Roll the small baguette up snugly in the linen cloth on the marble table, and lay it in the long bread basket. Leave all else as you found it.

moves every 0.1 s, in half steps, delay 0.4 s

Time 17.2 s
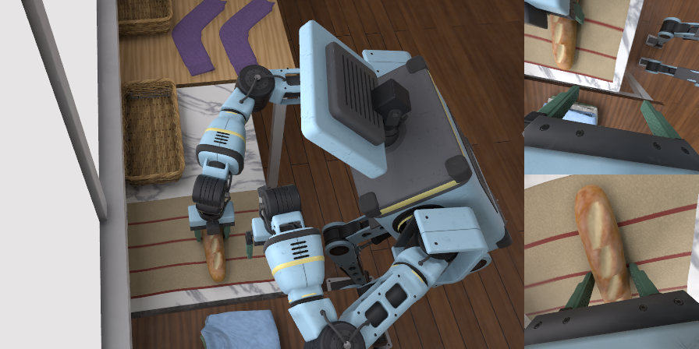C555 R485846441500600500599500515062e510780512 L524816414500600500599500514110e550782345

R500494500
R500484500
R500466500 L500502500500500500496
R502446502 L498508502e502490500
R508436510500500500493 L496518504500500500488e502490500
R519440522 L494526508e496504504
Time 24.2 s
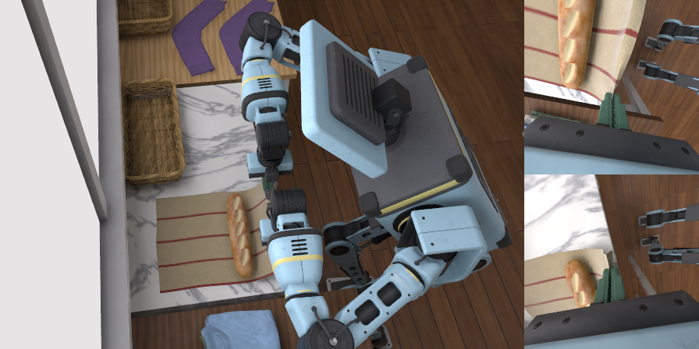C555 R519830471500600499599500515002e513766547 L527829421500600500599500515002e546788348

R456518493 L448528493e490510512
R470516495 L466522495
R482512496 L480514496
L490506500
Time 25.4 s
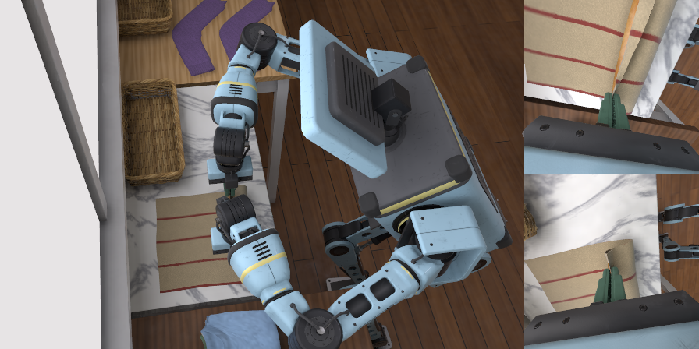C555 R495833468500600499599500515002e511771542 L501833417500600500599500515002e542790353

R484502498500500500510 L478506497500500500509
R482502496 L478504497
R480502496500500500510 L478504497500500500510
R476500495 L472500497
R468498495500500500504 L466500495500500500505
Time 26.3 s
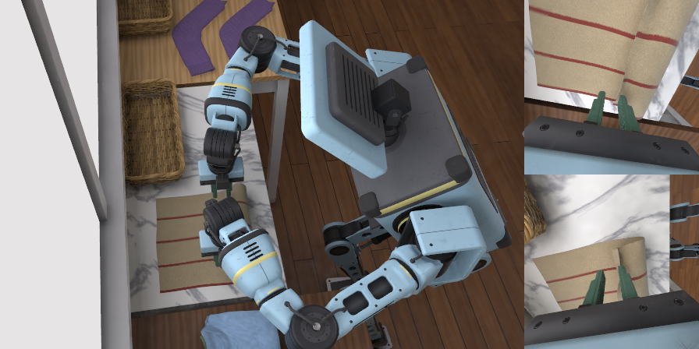C555 R489834467500600499599500515024e510773540 L493834416500600500599500515024e540790356

R408526490502498500500 L420522492e475500551
R412528490 L422524492e475498555
R422530492 L432526492e475500555
R436532493 L444530493500498500500
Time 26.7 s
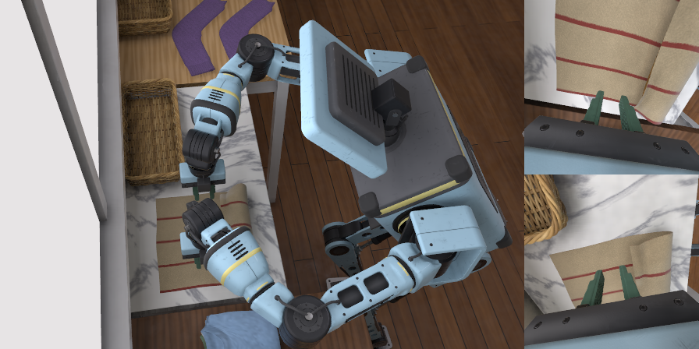C555 R476835465500600499599500515029e509775534 L481835414500600500599500515029e536791362

R454528495 L458526495
R470526495 L474524497
R482518496 L484516498
R492510498 L490512498
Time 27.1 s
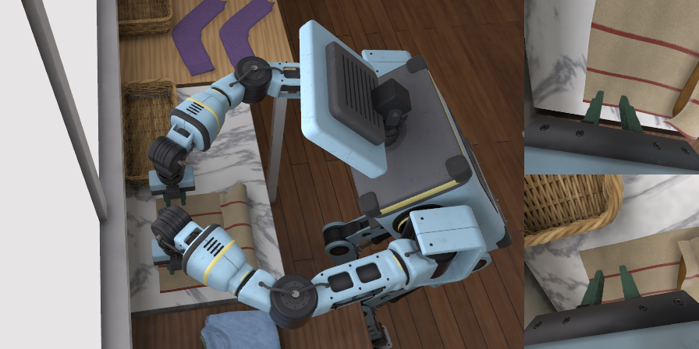C555 R457841463501600501599499516029e508782519 L465841412501600500599499515029e531791374

R496504500 L496506500
hold
hold
hold
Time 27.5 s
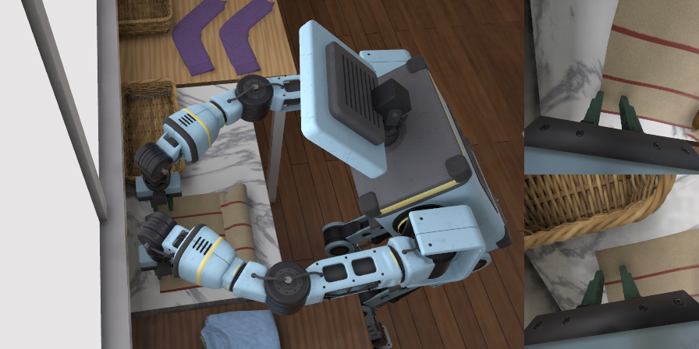C555 R450846462501600501599499516029e510787510 L459845411501600500599499516029e528793381

R500502500 L500502500
R498506502 L500504498
R498508504 L500506498
R500506502 L500506498
R500506500 L500506500
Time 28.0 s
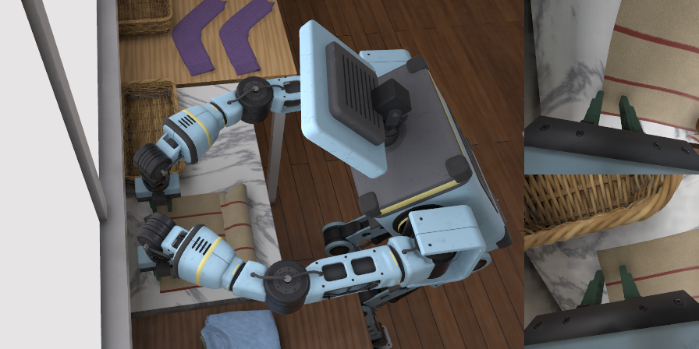C555 R449846462500600501599500516029e510787509 L458846411501600500599499516029e528793382

R500508500 L500506500
L500508500
hold
R500508500500500498500
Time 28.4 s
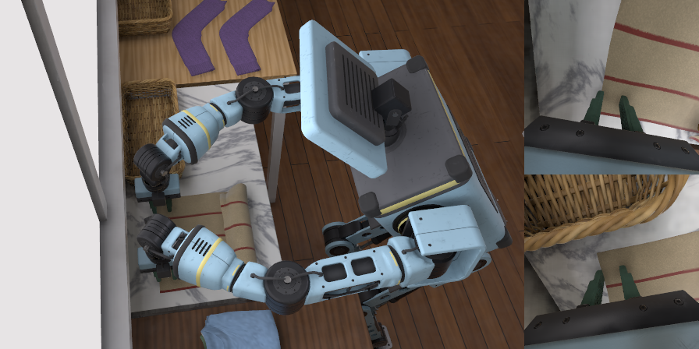C555 R449847463500600501599500516029e510788510 L458847411501600500599499516029e528794381

hold
hold
R502508500 L502508500
R506508502 L506508502
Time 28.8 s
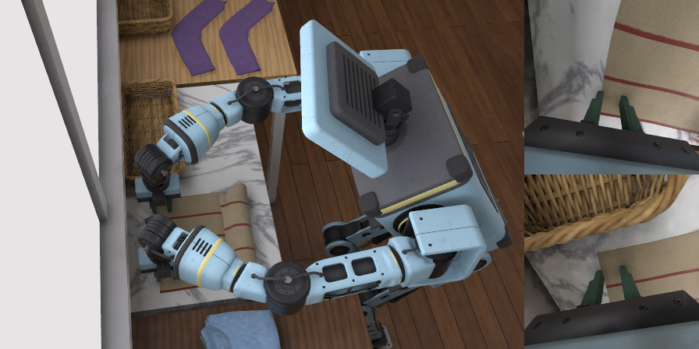C555 R449847463499600501599501516029e510788509 L458848411500600500599500516029e528794381

R510508502500500498490 L508508502500500500490
R510508502 L510508502
R510508502500500498490 L510508500500500498490
R508508502500500498490 L508506500500500498491
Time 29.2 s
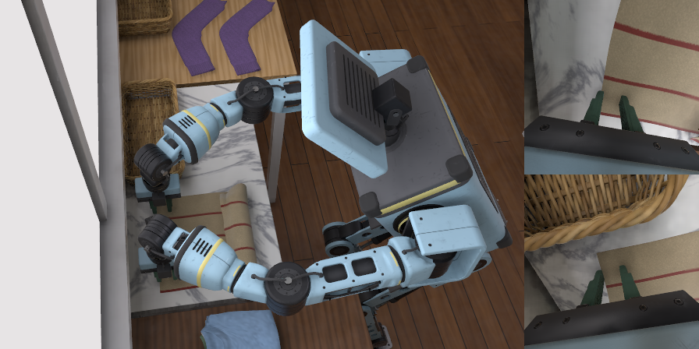C555 R449847463500600500599500516029e510788509 L458848411500600500599500516029e529794381

R508508502500500498492 L508508500500500498494
R508508502 L508508500500500498495
hold
L502508500
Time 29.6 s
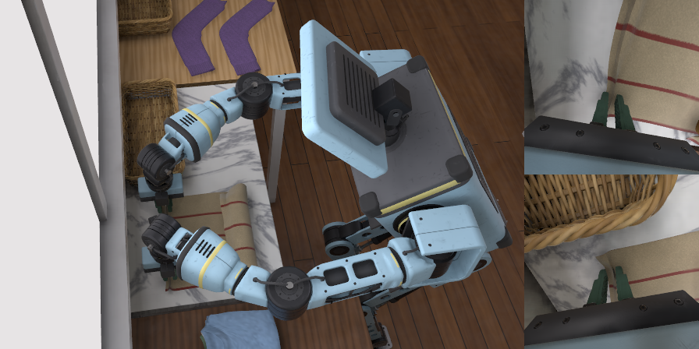C555 R451847463500600500599500516016e509787513 L460848412499600500599500516013e529794379

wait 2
R504498500 L504498500
R508486502 L506486502
R512464502500500500495 L510464502
R516444502 L518444504
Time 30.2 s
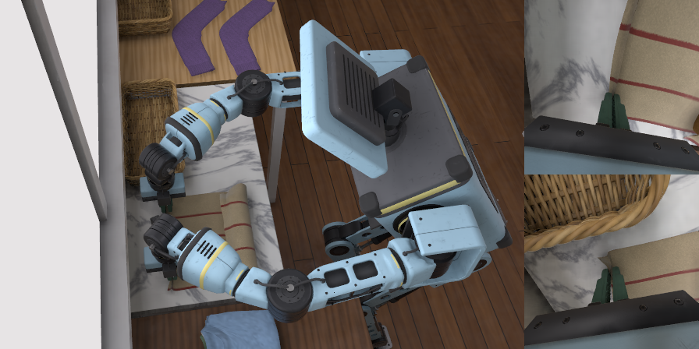C555 R452847463500600500599500516006e509787515 L461848412500600500599500516002e530795377

R528428503 L528430505
R538422505 L538424507
R552422509 L550422509500500500500e515462466
R562424511 L562424511e517462464
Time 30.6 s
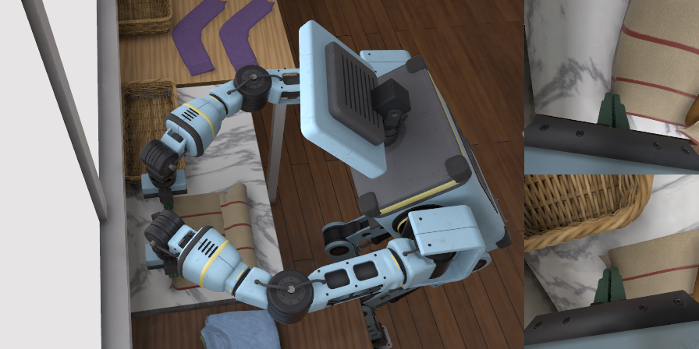C555 R454844463500600500599500516002e508785517 L462844412500600500599500516002e530793376

R572432512 L572432512e521466462
R580440514 L580440514e525460459
R586456516e513464550 L586456514e529462461
R592470516502500500500 L592470516
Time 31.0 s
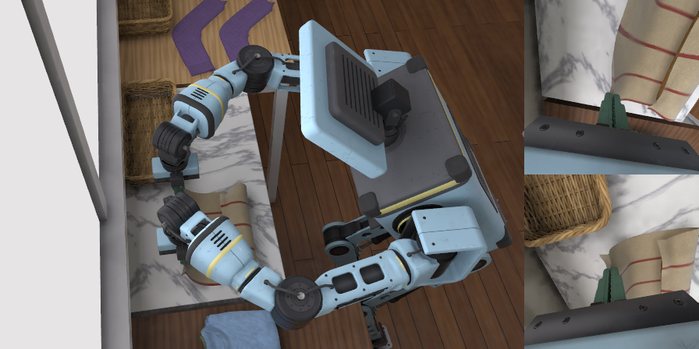C555 R464826465500600500599500516002e509775525 L472826414500600500599500516002e532786370

R596488516 L596488516e533470459
R598506516 L598506516e529474465
R592520516 L592520516
R582534514 L584536514
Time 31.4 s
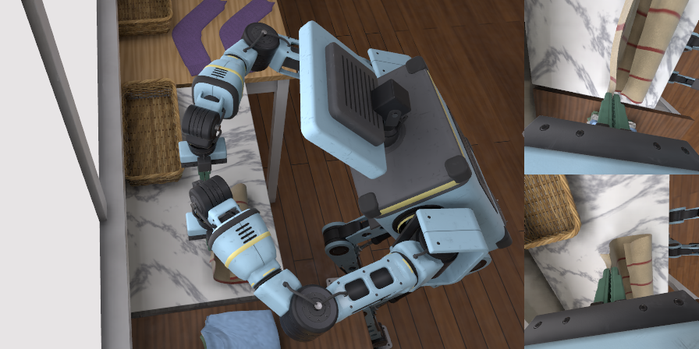C555 R482814468500600500599500516002e511766536 L490814417499600500599501516002e538778361

R570550512 L570550512
R560558511 L558558511
R546562507 L546564509500500500500
R534560505 L534562507
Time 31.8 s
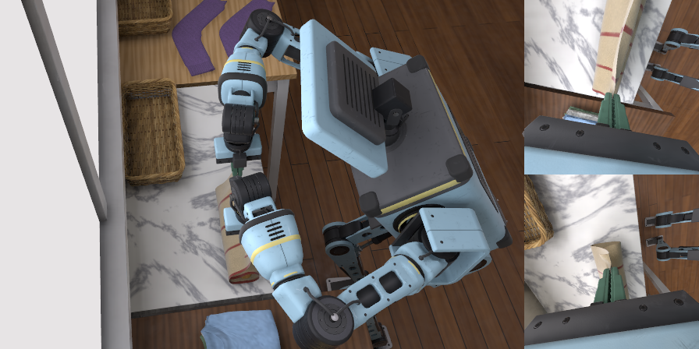C555 R502816471499600500599501516002e514763546 L511816420500600500599500516002e544774353

R520554504 L522554503
R510548502e496516498 L512546502e502520494
R504534500 L504532500e502510496
R504520500 L502520500
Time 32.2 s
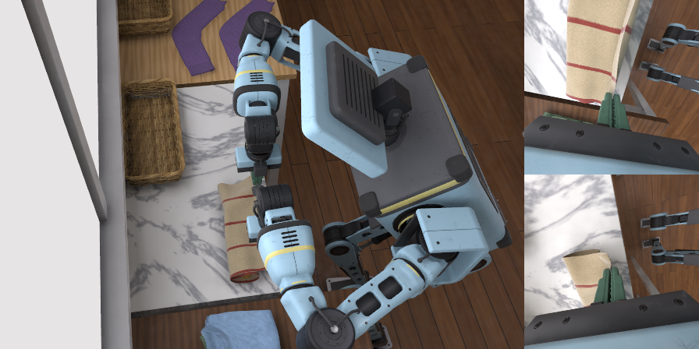C555 R514828473500600500599500516002e513768549 L523829422499600500599501516002e546780350

L500510500
R500502500
L500500500
hold
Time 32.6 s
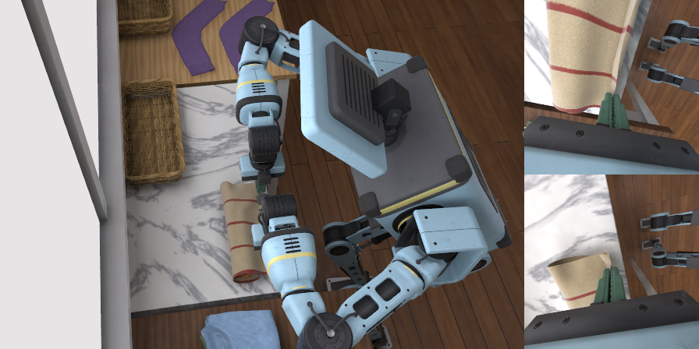C555 R516837474500600500599500516002e512772549 L525837423500600500599500516002e546785349

hold
R500500500500500500510 L502500502500500500504
R504502500 L504500502500500500509
R508502502 L506502502
R510502502500500500509 L508502500500500500509
R514496504 L514498502
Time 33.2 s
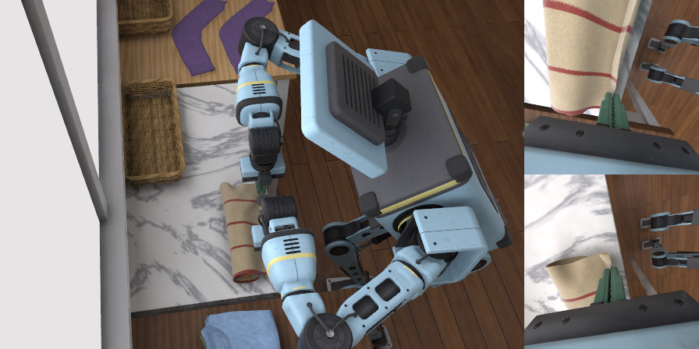C555 R517838473500600500599500516002e512772549 L525838423500600500599500516002e546785349

R520486504500500500504 L518492504500500500504
R520468504 L520476504
R516452500500500500509 L518458500500500500504
R502446490 L514444490
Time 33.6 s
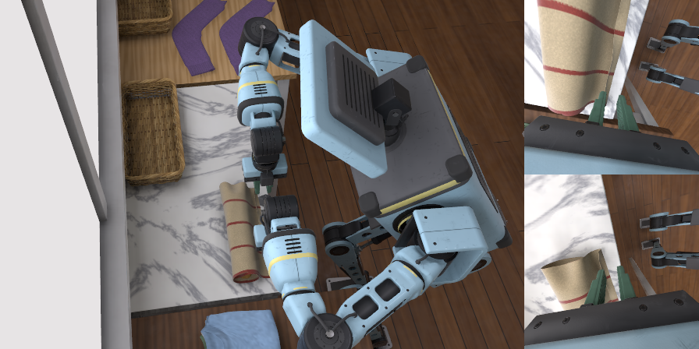C555 R518838474500600500599500516021e512772549 L527839423500600500599500516020e546785349

R483450476500500500518 L511440476500500498510
R467468461 L509442456
R455486447500500500526 L507448436500500500514e553476455
R449500439 L506458418e569488442
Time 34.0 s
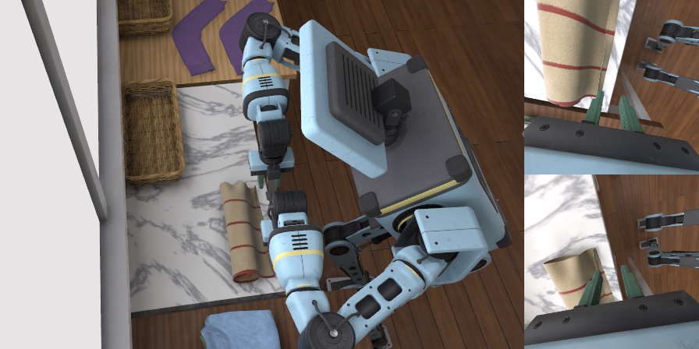C555 R522832474500600500599500516034e513769549 L530833423500600500599500516028e546783348

R447506437500498500526 L508466406500500500515e581496440
R448512435 L512470402
R453512437500500500512e495510436 L510470406500500498511
R465510445e499504444 L508474418
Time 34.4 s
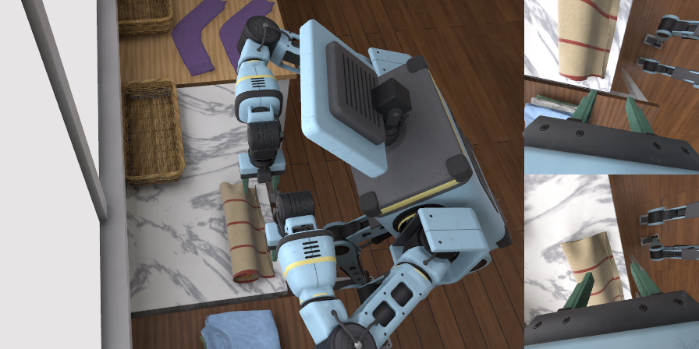C555 R514824465500600500599500516072e512766542 L532820412500600500599500516052e554777341

R479510454 L506478432498500500503
R491510468 L505484452
R498508480 L503492470
R500504490 L502496486
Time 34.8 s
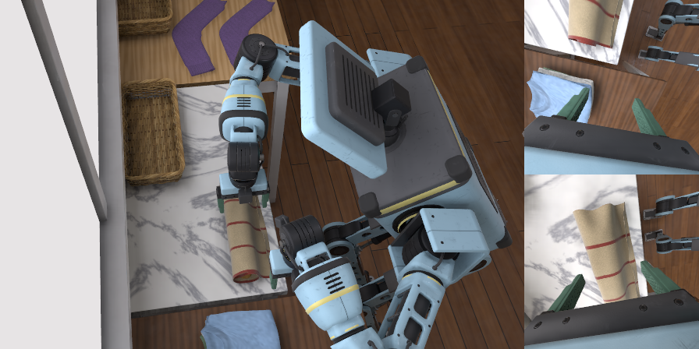C555 R504826453501600501599499516099e510768528 L534814394500600501599500516077e572778329

hold
hold
hold
R500506500
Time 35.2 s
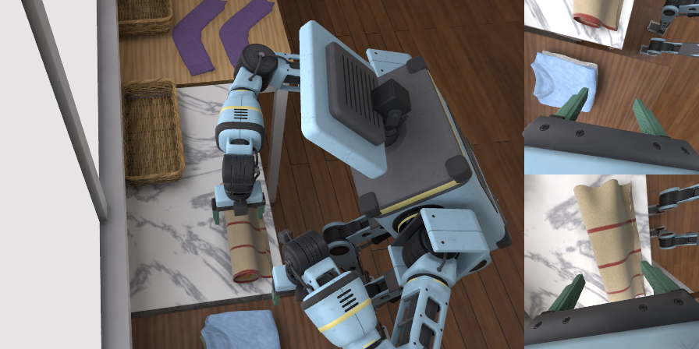C555 R501828445500600501599499516099e510770520 L535810383500600500599500516080e581779325

R500516500
R500530500
R500540500
R500548500498500500500
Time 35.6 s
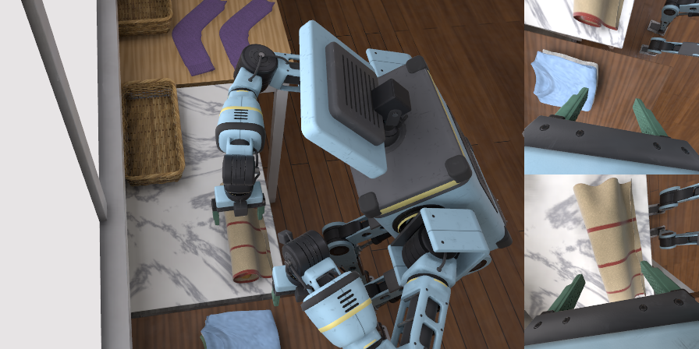C555 R501828445500600500599500516099e510770520 L535810382500600500599500516080e581779325

R500552500
R500546500
R500534500
R500522500
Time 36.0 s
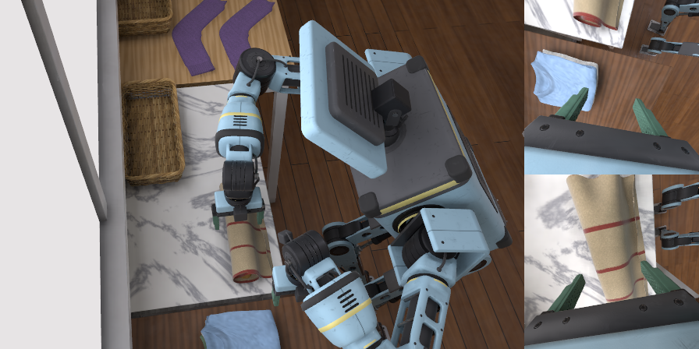C555 R501836445500600500599500516099e510773520 L535810382500600500599500516080e581779325

R500512500
hold
hold
R500500500500500500460
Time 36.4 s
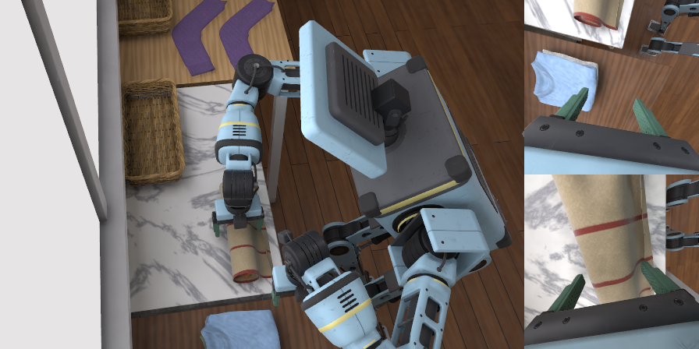C555 R501844445500600500599500516099e509778520 L535810382500600500599500516080e581779325

R500500500500500500460
R500500500500500500462
hold
hold
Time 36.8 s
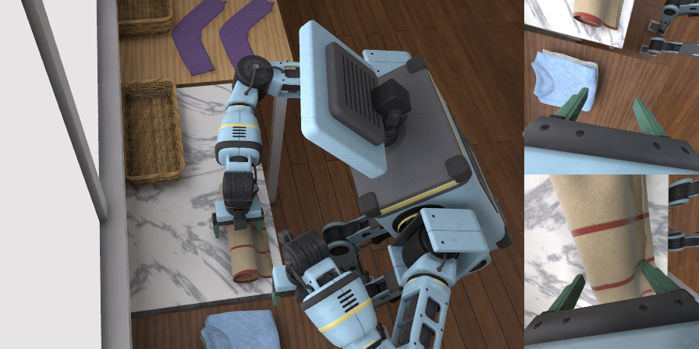C555 R501845445500600500599500516099e509779520 L535810382500600500599500516080e581779325

hold
hold
hold
hold
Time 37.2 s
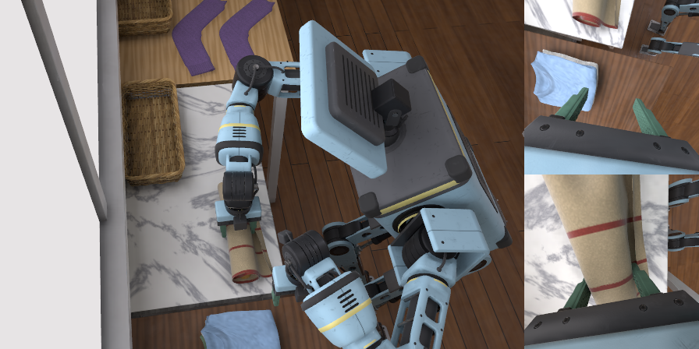C555 R501845445500600500599500516065e509779520 L535810382500600500599500516080e581779325

R500488500
R500472500
R500448500
R500428500e508454500
R500408500e510448500
R498400502e512450506
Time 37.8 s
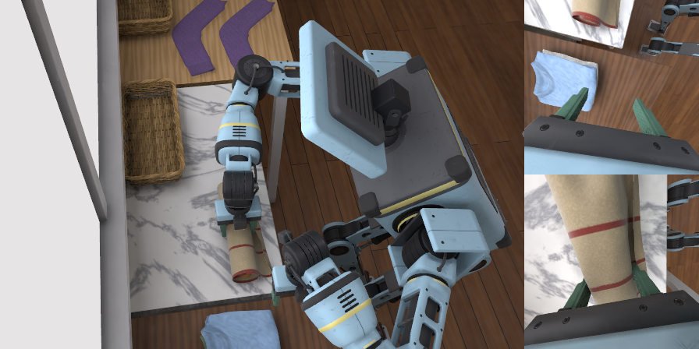C555 R501844445500600500599500516065e509779520 L535810382500600500599500516080e581779325

R490410514500500502500
R477426529500500504500 L500500500
R461450547500500506500
R447474563500500506500
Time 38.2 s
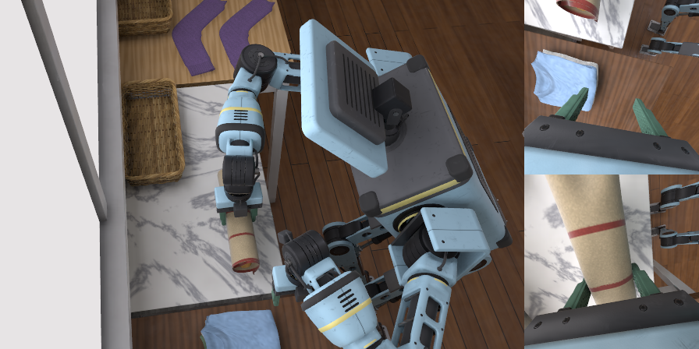C555 R501827445500600499599500516065e510770521 L535810382500600500599500516080e581778325

R438488575498500508500
R432496584498500510504
R430500586498500510500
R430500584500500510500e509504564
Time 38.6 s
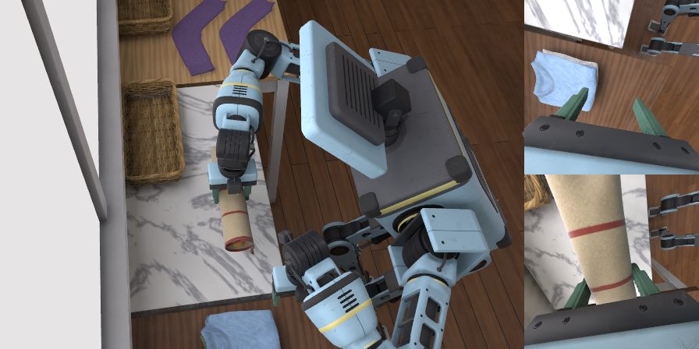C555 R497814451497600499599503516065e512763526 L536810382500600500599500516080e581779325

R428500584500500510500e511502558
R430498584498500510500
R430498586498500510500
R430500586498500510500
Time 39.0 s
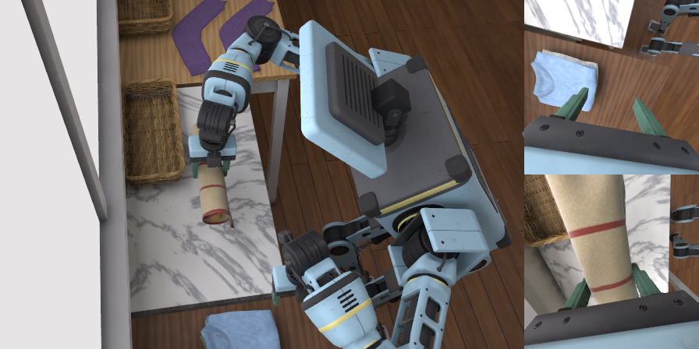C555 R480812470490599498598510516065e512764541 L535810382500600500599500516080e581779325

R430500584498502510500
R430498584498502510500
R430498586500500510500
R432500584498500510500e511508528
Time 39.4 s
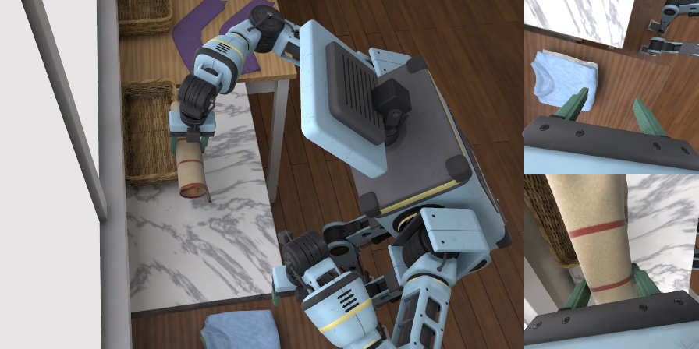C555 R465812489483598497597518516065e515766553 L535810382500600500599500516080e581779325

R434502580498500510500e509506522
R440504575498500508500
R451510559500500508500
R463514543
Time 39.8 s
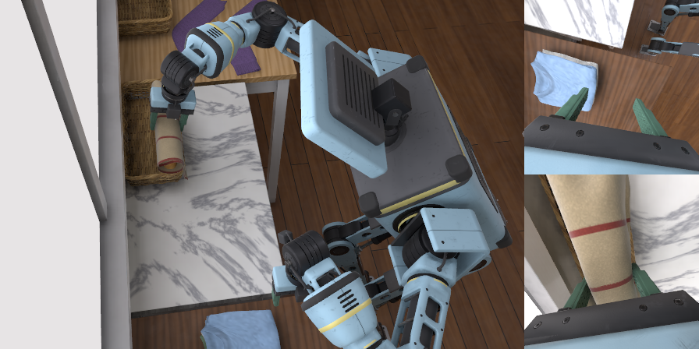C555 R450812507476597496596524516065e517769562 L535810382500600500599500516080e581779325

R481514524500500504500
R492512508
R498508502
hold
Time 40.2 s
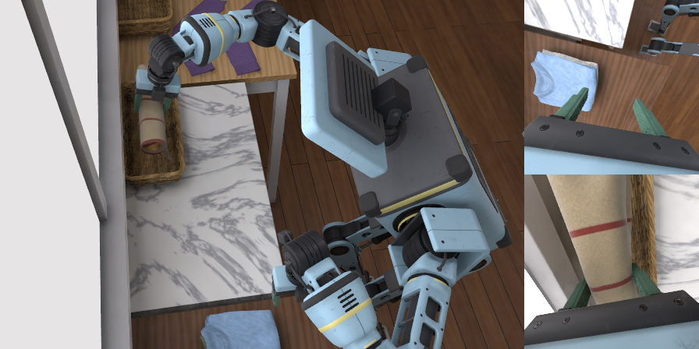C555 R439814521471596495594530516065e518772565 L535810382500600500599500516080e581779325

hold
hold
hold
hold
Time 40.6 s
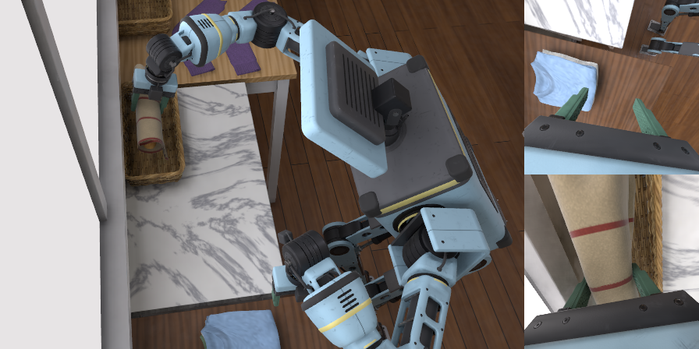C555 R436816524469595495594531516065e518773566 L535810382500600500599500516080e581779325

hold
hold
hold
hold
